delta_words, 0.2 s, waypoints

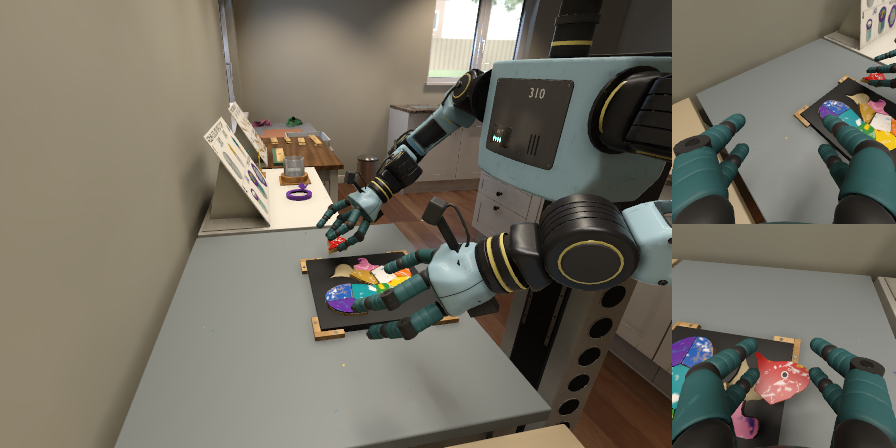R -7 343 711, -74 61 -29, -37 0 93, 54, tips 19 -35 131, 19 35 131, -19 36 131, -19 -36 131. L 66 265 366, -71 57 41, 50 0 87, 80, tips 19 48 131, 19 -48 131, -19 -48 131, -19 48 131. Base. Camera 422, 0 41 91, 100 -1 0

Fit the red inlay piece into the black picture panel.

R right 8 down 2 near 21 cw 12 open 1i500500500m500494500r500506499 L right 0 open 1t500500500i500500500m500500500r500500500 B500500500
